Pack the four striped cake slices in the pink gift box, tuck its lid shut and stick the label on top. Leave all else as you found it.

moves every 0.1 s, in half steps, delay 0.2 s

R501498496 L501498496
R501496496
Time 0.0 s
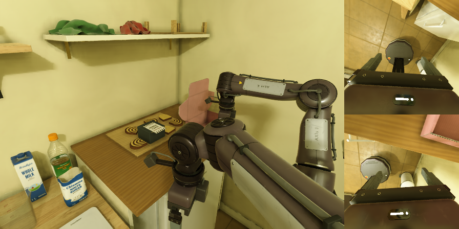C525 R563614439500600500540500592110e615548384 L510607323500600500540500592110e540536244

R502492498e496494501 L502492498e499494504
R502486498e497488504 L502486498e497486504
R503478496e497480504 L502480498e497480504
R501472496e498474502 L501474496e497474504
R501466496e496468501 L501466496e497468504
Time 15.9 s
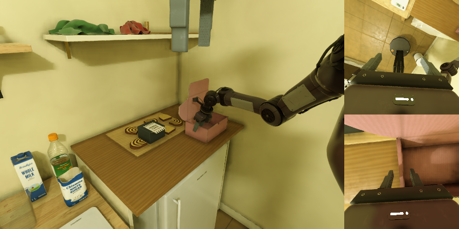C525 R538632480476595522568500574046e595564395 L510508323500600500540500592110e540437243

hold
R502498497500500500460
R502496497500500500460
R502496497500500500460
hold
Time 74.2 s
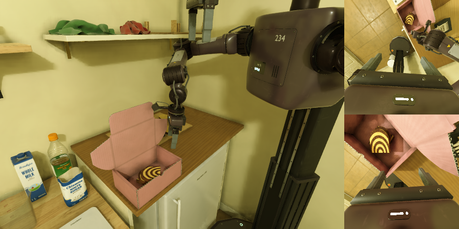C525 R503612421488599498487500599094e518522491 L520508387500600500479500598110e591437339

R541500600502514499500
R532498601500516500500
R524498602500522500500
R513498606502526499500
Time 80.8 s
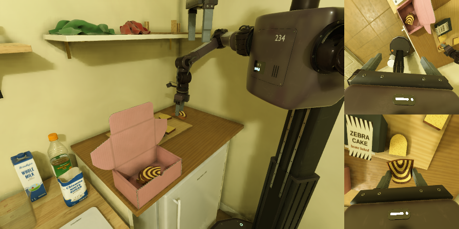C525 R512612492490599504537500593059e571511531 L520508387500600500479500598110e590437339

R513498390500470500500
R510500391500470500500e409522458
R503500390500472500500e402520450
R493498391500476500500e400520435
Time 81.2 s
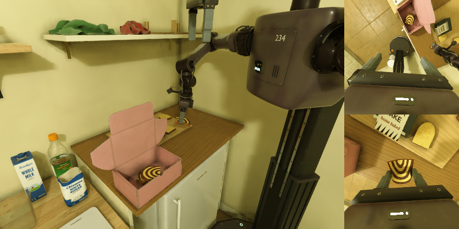C525 R515612468489599502514500599059e556515526 L520508387500600500479500598110e590437339

R484498392500480500500
R474498394498482501500
R467498397498486501500
R460498402500490500500
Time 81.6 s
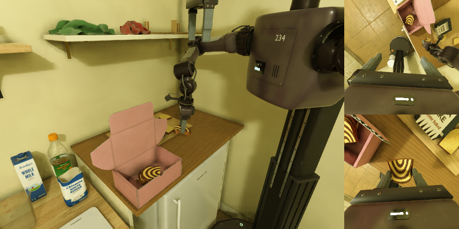C525 R513613444489599500495500600059e534520512 L520507387500600500479500598110e590437339

R452498403500494500500e439504408
R444498410
R435498415500504500500
R429498422500510500500
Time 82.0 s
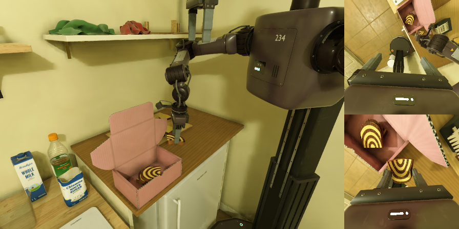C525 R504613422490599498487500599059e519523493 L520508387500600500479500598110e591437340

R425498426499514503500
R422500429499516503500
R426500436500516500500
R455498460500510500500
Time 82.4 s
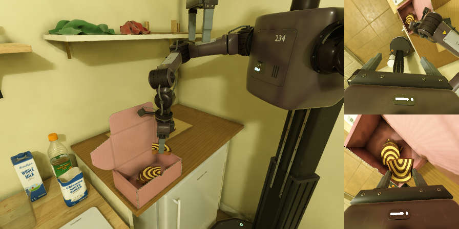C525 R487613405490599499494500600059e511524473 L520508387500600500479500598110e591437340

hold
R503498503499500503500
hold
R503498503
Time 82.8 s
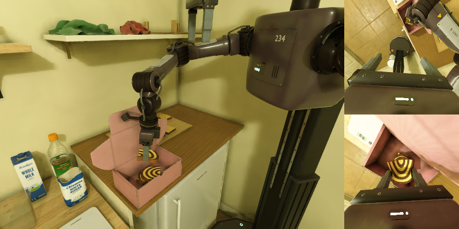C525 R477613395490600500501500600059e510524461 L520508386500600500479500598110e591437339

hold
hold
R502526499e501506491
R503552503
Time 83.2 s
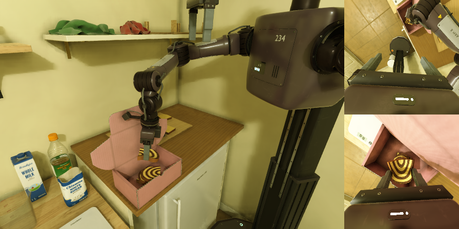C525 R477613396489599500501500600059e510524462 L520507387500600500479500598110e591437339

R504562505
R503558503
R503544501
R504530500
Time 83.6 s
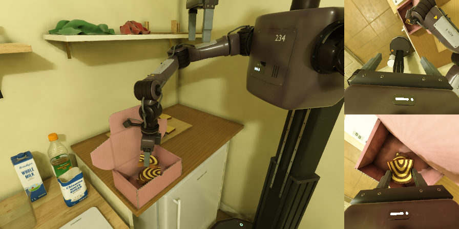C525 R477623396490599500501500600059e510528460 L520508387500600500479500598110e591437339

R502522499
R504520499
R502514499
R503510501500500500531
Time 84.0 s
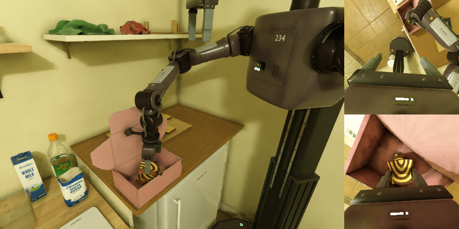C525 R477631397490599500501500600059e512532459 L520508387500600500479500598110e591437339

R503506501
hold
hold
hold
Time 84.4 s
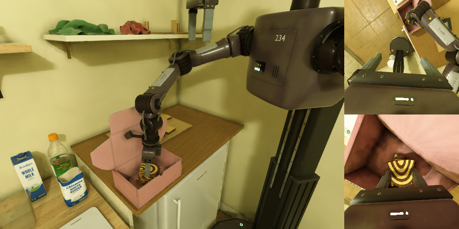C525 R477634397490599500501500600059e512534458 L520508387500600500479500598110e591437339

hold
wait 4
R503496501
hold
R503498501
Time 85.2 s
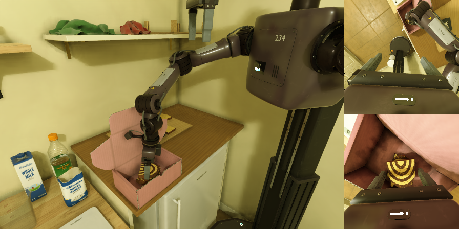C525 R477634397490599500501500600090e512534458 L520508387500600500479500598110e591437339

hold
hold
R504464500
R504432499500500500460e490462512
R508420493500500500460
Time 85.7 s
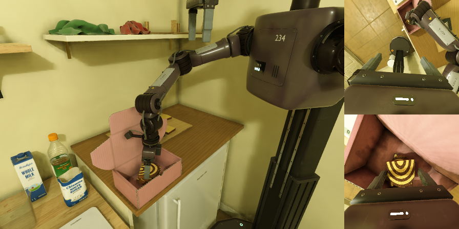C525 R477633397490599500501500600090e512534458 L520508387500600500479500598110e591437339

R518426487500500500460
R532442473
R543462462500498500500
R532480471502498499461
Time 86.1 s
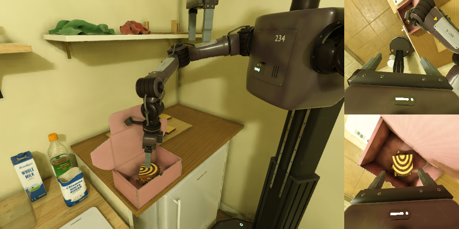C525 R479617395489599499501501600088e510526461 L520507387500600500479500598110e591437339

hold
R504500499500500500500
hold
hold
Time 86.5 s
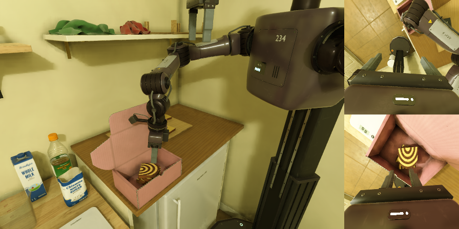C525 R484613390490599500500500600042e510525458 L520508386500600500479500598110e591437340

hold
hold
hold
hold
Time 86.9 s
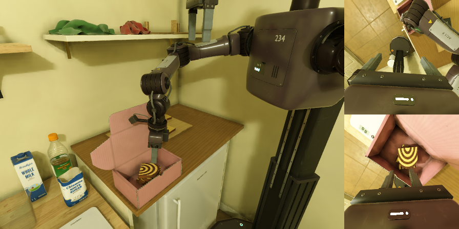C525 R485613390490599500500500600042e510525458 L520508387500600500479500598110e591437340

L502498499500498500500
L500498500502494499500
R503498501 L499500498504488500500
L497498497506482500500
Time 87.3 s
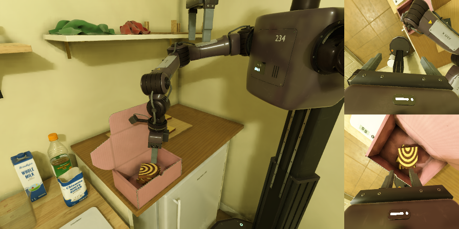C525 R485613390490599500500500600042e510525458 L520507387500600500478500598110e591437340

L493498494508476499500
L491498493511470496500
L489498489513462495500e480508471
L486498486513456495500e481510467
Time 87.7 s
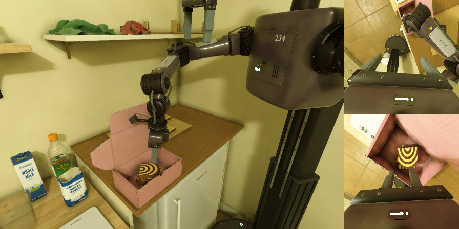C525 R485613390490599500500500600042e510525459 L518507386501600506463495593110e588438336

L484498485514452492500e477516462
L480500482517446489500e473522457
L478502476518438487500e471526453
L477504473517434483500e472528451
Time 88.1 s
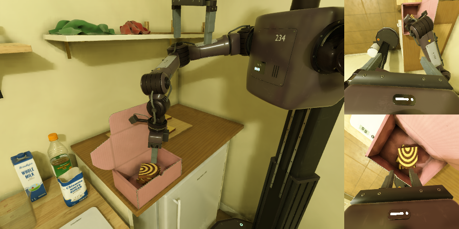C525 R485613390490599500500500600042e510525458 L514507383502598517433489574110e585441328

L475508469518430480500e472532451
L473512463519426476500e473538446
L472516459519424471500e475542445
L471520453519420467500e477544447
